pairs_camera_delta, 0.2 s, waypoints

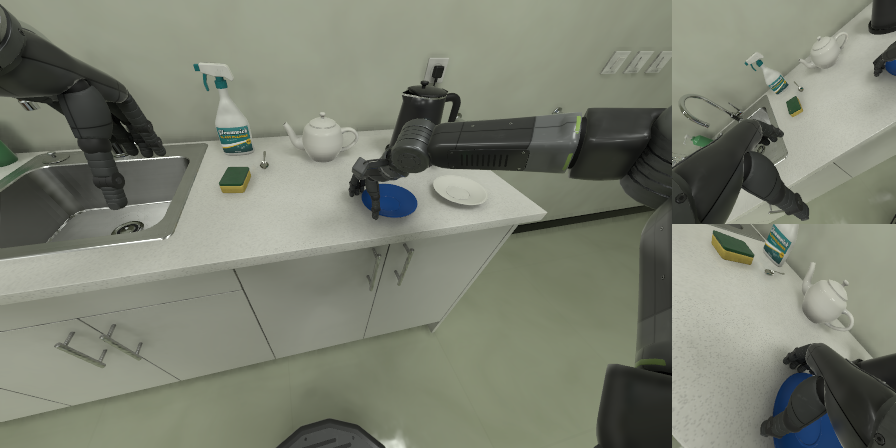R 74 -56 607, -3 73 69, -47 -62 63, 89, tips 16 -5 124, 21 99 125, 4 99 125, -12 99 122, -28 99 105. L -241 -67 281, -3 73 69, 22 67 -71, 96, tips 15 12 123, 21 -106 124, 4 -106 125, -13 -107 122, -28 -104 102. Camera 1306, 3 -73 -69

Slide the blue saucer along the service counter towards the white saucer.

R: position x=+16 y=-8 z=+9 rotation rx=-0.1 ry=+0.7 rz=+0.7 grip=-1 thumb thumb_x=-1 thumb_y=+1 thumb_z=+1 index index_x=+0 index_y=+0 index_z=+0 middle middle_x=+0 middle_y=+0 middle_z=+0 ring ring_x=+0 ring_y=+0 ring_z=+0 little little_x=+0 little_y=+0 little_z=+0 | L: position x=+0 y=+0 z=+0 rotation rx=+0.1 ry=+0.0 rz=+0.0
